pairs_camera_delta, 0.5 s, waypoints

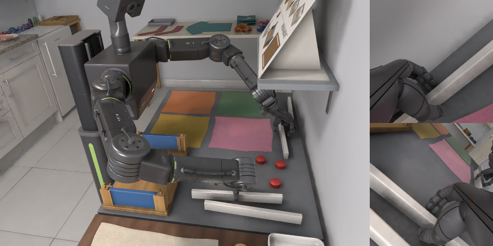R 164 226 929, 7 85 52, 15 -53 84, 32, tips 13 17 104, 20 62 105, 5 62 105, -8 34 56, -18 33 50. L 402 41 1198, 7 85 52, -98 -3 19, 32, tips 12 -17 105, 20 -62 105, 5 -62 105, -8 -34 56, -18 -33 50. Base. Camera 713, -7 -85 -52

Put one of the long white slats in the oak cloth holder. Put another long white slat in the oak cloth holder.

R: position x=+0 y=+6 z=+4 rotation rx=-0.1 ry=+0.1 rz=+0.0 grip=-3 thumb thumb_x=+0 thumb_y=+2 thumb_z=+0 index index_x=+0 index_y=-3 index_z=+0 middle middle_x=+0 middle_y=-3 middle_z=+0 ring ring_x=+0 ring_y=+0 ring_z=+0 little little_x=+1 little_y=+0 little_z=-1 | L: position x=+1 y=+6 z=+4 rotation rx=+0.4 ry=+0.2 rz=-0.3 grip=-3 thumb thumb_x=+0 thumb_y=-3 thumb_z=+0 index index_x=+0 index_y=+3 index_z=+0 middle middle_x=+0 middle_y=+3 middle_z=+0 little little_x=-1 little_y=+0 little_z=+0 | base forward=+0 left=+0 turn_left=+0.0
